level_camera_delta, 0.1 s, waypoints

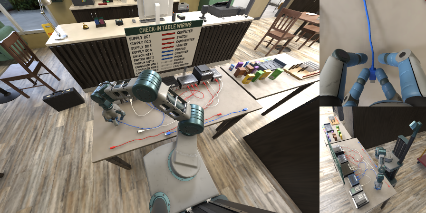R -305 666 369, -1 100 0, -92 -1 -38, 30, tips 0 -28 157, 28 0 157, 0 21 159, -21 0 159. Base. Head -17 54. Camera 719, 0 81 59, 100 0 0

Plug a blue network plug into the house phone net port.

R482500522500529500485t500499500i500500500m500487494r512500495 E505500
